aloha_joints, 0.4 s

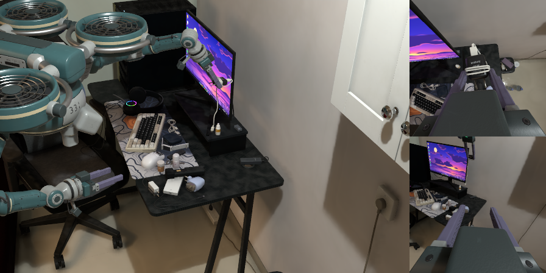R joints 18 59 -71 120 -158 -12 -172, 258 -7 1087, 38 92 -14, 93 -37 9, 54. L joints 67 73 -46 69 58 -82 34, 393 563 1192, 36 36 -86, 71 -71 0, 47. Torso joints 728. Camera 1054 -1221 2156, -31 78 -54, 92 38 3
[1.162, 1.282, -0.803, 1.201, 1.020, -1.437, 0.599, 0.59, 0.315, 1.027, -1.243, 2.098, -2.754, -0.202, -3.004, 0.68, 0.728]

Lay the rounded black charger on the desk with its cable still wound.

[1.181, 1.282, -0.813, 1.199, 1.021, -1.445, 0.594, 0.48, 0.316, 1.033, -1.237, 2.112, -2.753, -0.193, -3.001, 0.68, 0.685]
